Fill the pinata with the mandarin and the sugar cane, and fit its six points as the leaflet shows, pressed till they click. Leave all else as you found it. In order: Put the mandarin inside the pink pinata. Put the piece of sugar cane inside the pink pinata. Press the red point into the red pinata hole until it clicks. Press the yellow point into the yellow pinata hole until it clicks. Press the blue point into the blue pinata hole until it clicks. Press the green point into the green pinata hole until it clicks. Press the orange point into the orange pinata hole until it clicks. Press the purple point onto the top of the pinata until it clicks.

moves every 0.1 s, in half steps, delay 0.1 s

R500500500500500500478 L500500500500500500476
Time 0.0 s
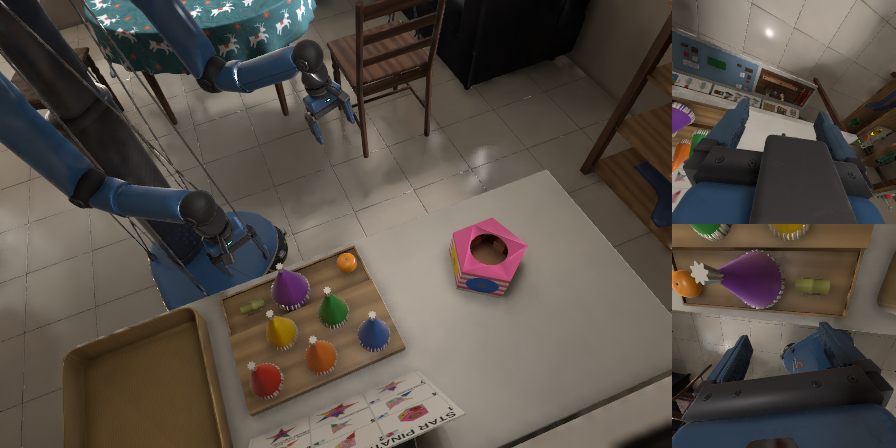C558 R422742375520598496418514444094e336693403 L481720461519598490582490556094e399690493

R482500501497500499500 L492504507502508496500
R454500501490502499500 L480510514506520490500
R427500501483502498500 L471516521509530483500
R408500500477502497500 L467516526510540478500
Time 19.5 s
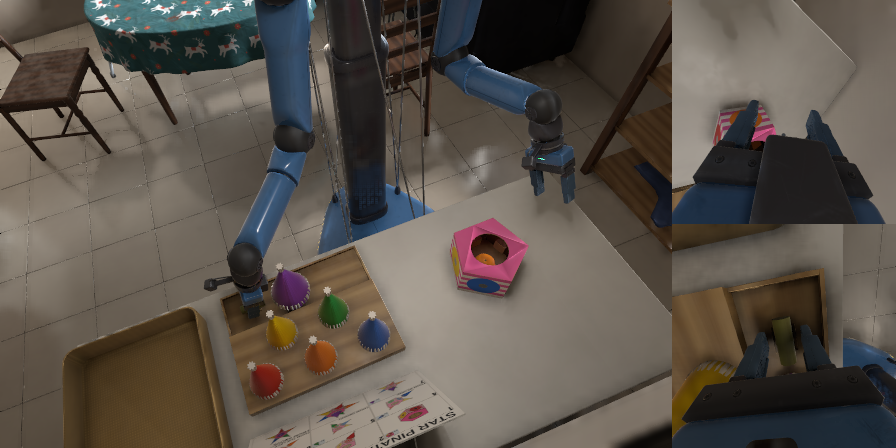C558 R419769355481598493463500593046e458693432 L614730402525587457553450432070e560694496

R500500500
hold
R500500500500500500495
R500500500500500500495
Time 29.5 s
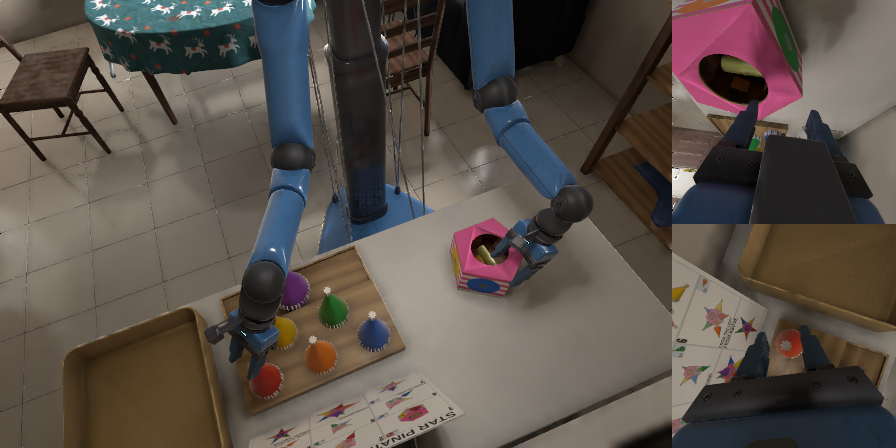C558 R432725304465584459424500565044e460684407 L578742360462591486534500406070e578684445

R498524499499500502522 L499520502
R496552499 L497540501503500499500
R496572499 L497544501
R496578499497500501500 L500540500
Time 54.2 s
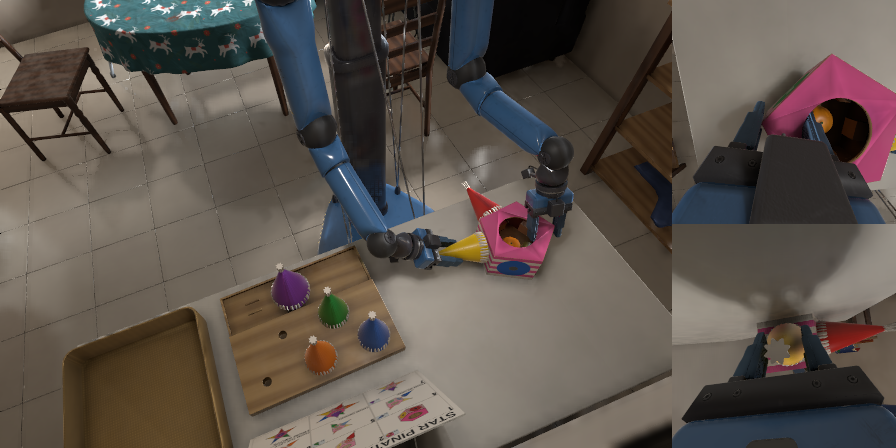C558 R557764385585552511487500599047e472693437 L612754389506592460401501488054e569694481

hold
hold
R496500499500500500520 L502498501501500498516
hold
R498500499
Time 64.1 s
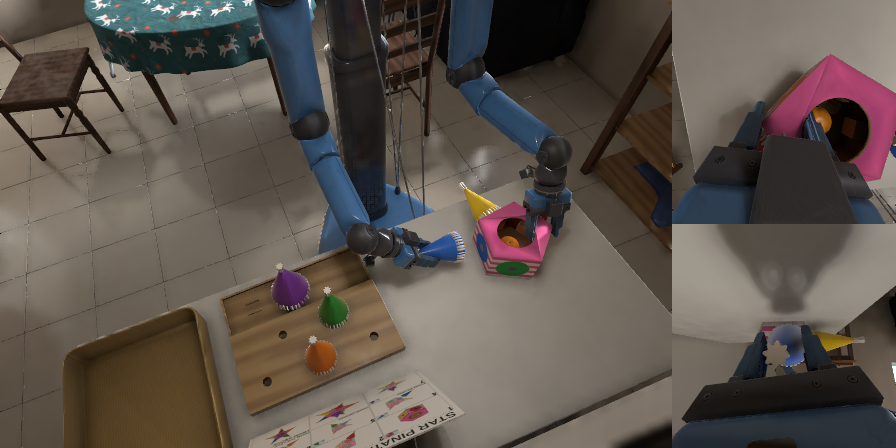C558 R541758382576563513476510596047e467694444 L610754389505592460401500487054e568694482

R530524510513514487500
R523516506509508492500
R514508503506504496500
R506502502
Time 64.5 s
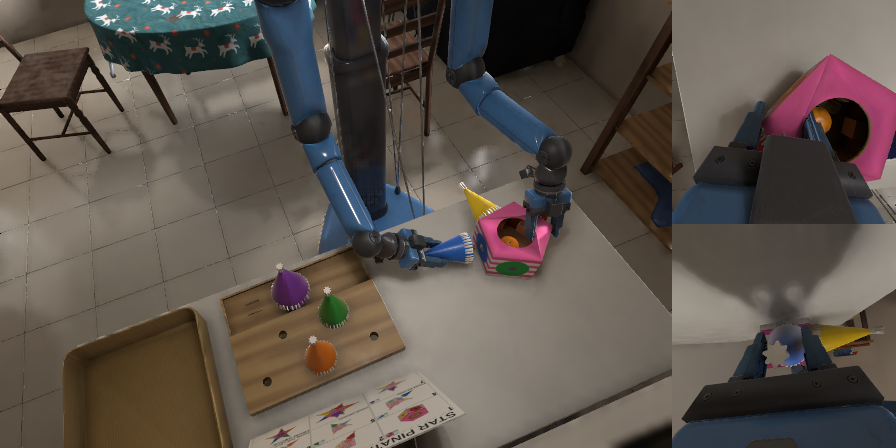C558 R548763384583554511486501599047e468694441 L610754389505592460401500487054e568694482

hold
R500500500
hold
R501500498
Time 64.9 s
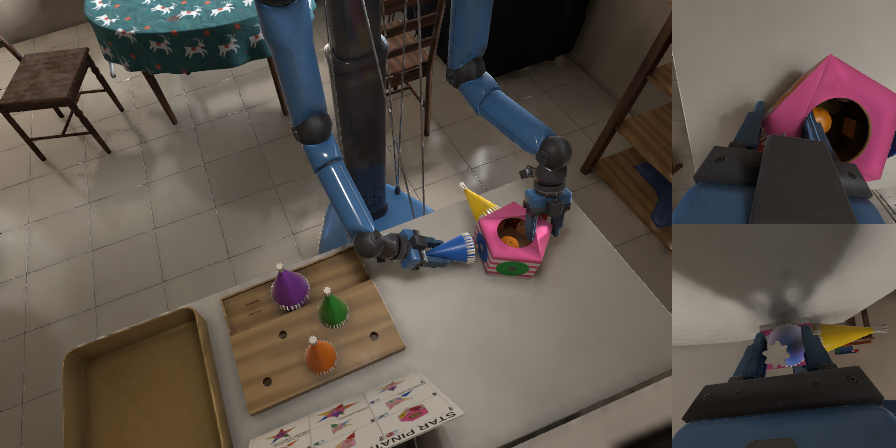C558 R549764384584553511487500599048e469694441 L610754389505592460401500487054e568694482

R504500495
R507502492499498497500
R508502494499496497500
R509500497
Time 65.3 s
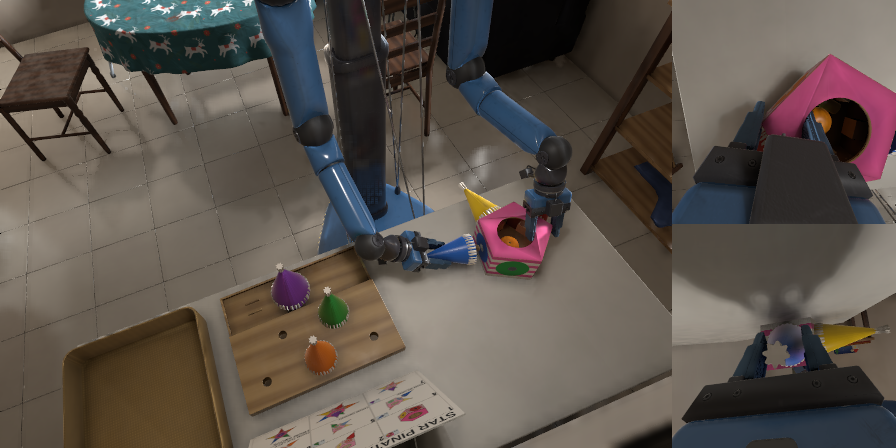C558 R550764383584552512486500599048e469694439 L610754389505592460401500487054e568694482

R510498501
R512498502
R512500502
R512500502
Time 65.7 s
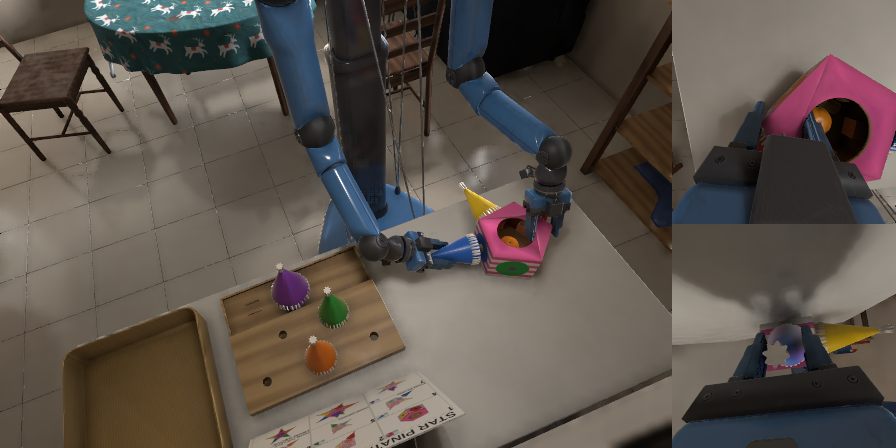C558 R552764383584552512485501599048e470693438 L610754389505592460401500487054e568694482

R510500501
R510500501
R510498501
R512498502
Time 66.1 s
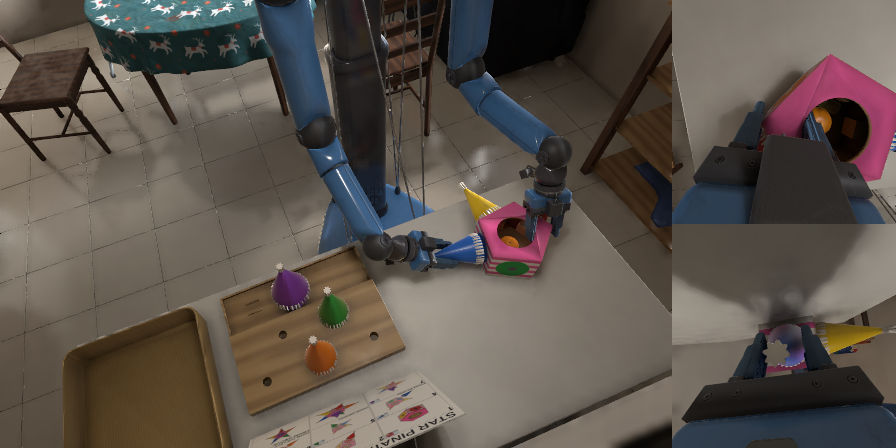C558 R555764384584552512485500599048e471693437 L610754389505592460401500487054e568694482

R512500502
R510500501
R512498502
R516498503
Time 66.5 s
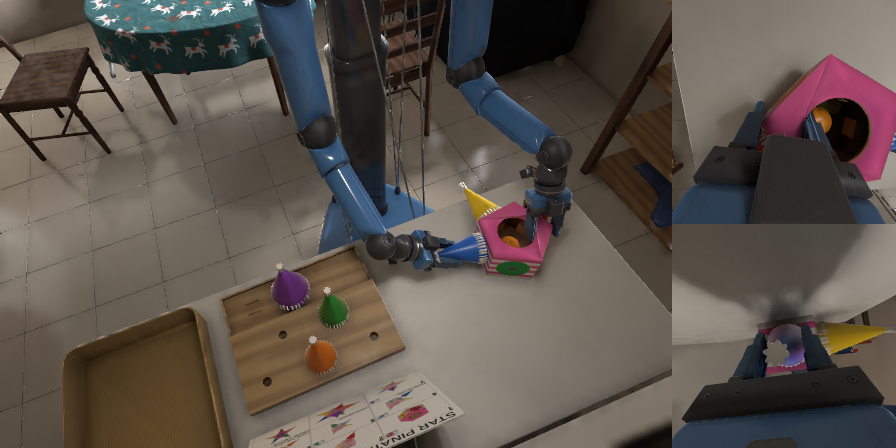C558 R556764384584552512486500599047e472693436 L611754389506592460401501487054e568694482

R518498502
R520498503
R498500499500500500500 L500500500500500500500
hold
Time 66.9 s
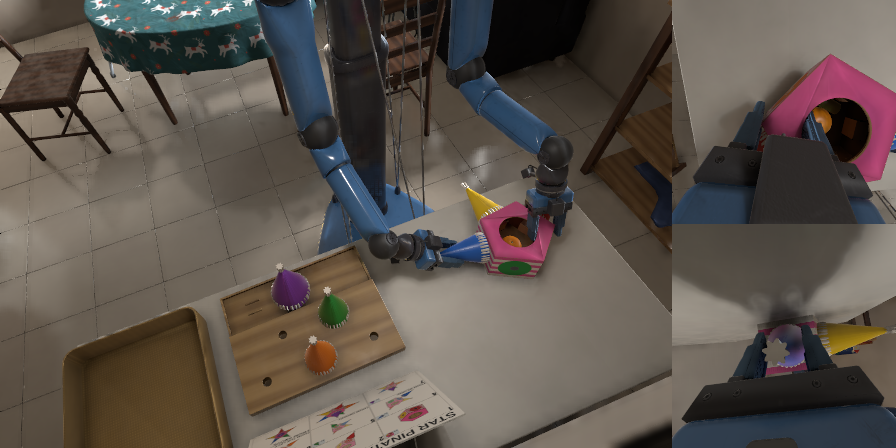C558 R558764384584553512486500599048e472693436 L612754389506592460401501488054e568694481

hold
L500498500
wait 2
R498498499
hold
R496498501
hold
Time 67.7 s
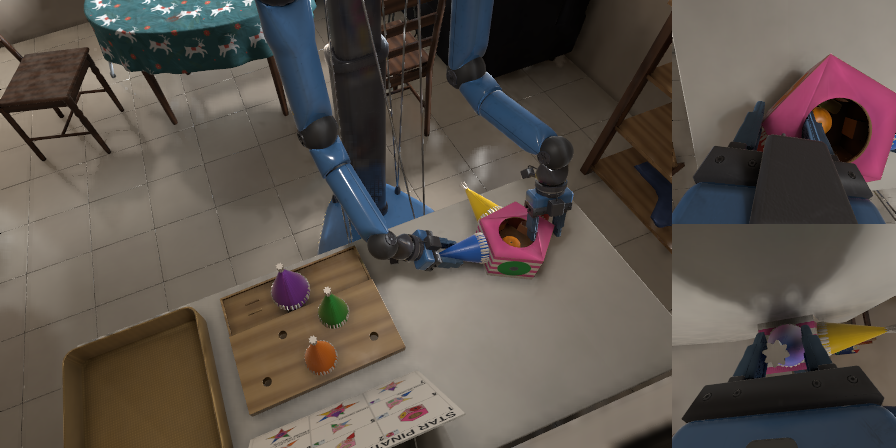C558 R557764384584553512486500599047e472693437 L611754389506592460401501487054e569694481

hold
hold
R496498499500500500519 L502498501501500498516
hold
hold
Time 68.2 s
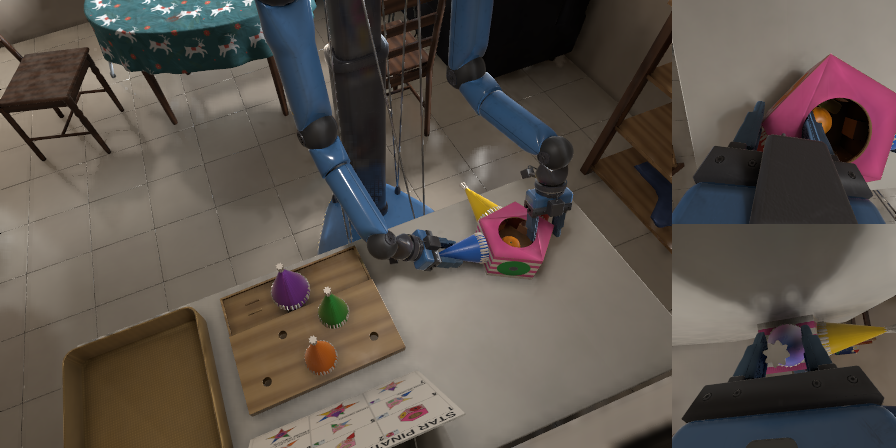C558 R557764384584553512486500599047e472693437 L611754389505592460401500488054e569694481

hold
hold
hold
R494488500499498502500 L500484500
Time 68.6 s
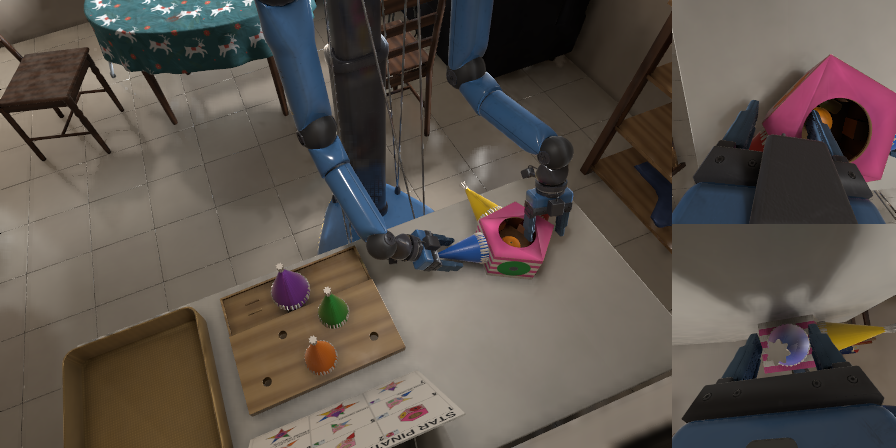C558 R556764384584553512486500599066e472693437 L612754389506592461401501488070e569694481

R482466496497496503500 L500456500
R469444492489490509500 L496442505500490500500
R458428486479482518500 L492446512500474500500
R450420479474478527500 L487462519498460499500
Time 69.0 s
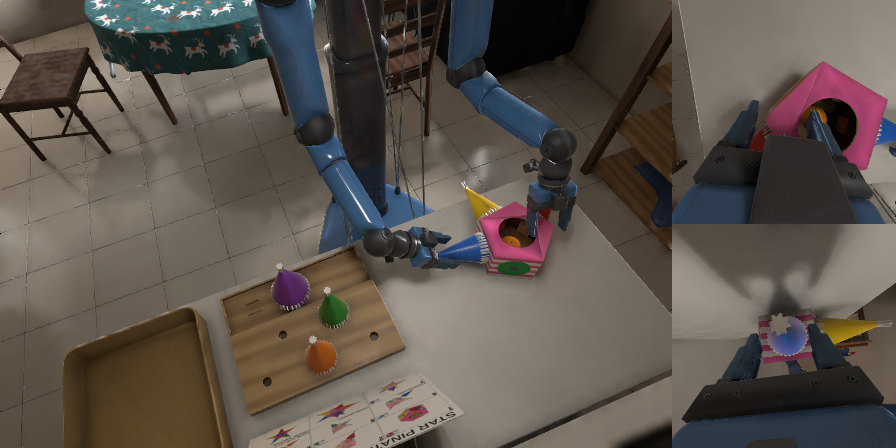C558 R553757383582556513482504598066e469694440 L611746389507592461401501484070e568694482

R445422475471476530500 L484484524498450499500
R441426474469474530500 L483498526500446500500
R439430474469472530500 L483502526499444502500
R438434471470472532500 L483500526497442501500
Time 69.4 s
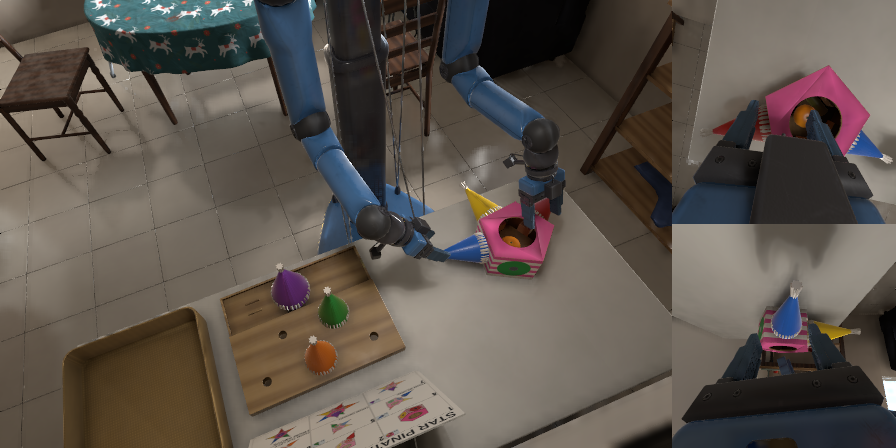C558 R541740378566575511463519591066e467694443 L608741394521591465413501451070e565694488

R437438468470474532500 L482500528500442500500
R435442468468474532500 L482500528500442500500
R431448467468474532500 L482500530500442500500
R428452463470474532500 L482500528500446500500
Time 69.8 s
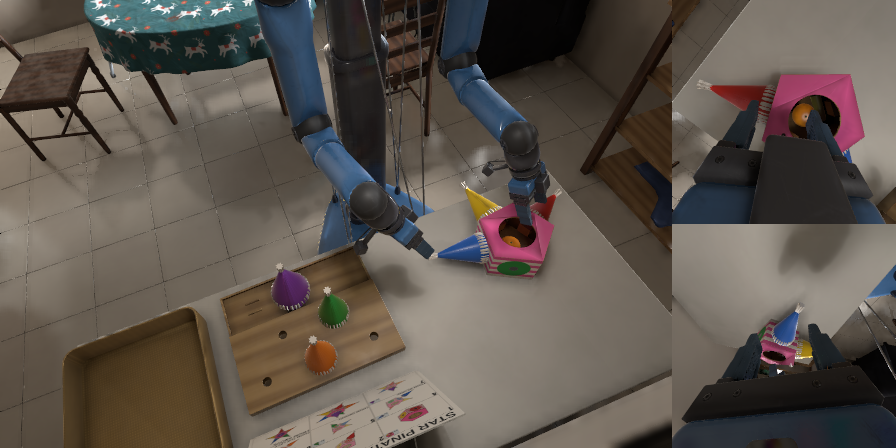C558 R527726371545589502441528576066e469694440 L604741400534591477442501418070e565694491

R424456462470474532500 L484500524497450501500
R420462461470474532500 L485502520497458501500
R416468460470474532500 L489502515500472500500
R413478456470474532500 L494500511502484501500
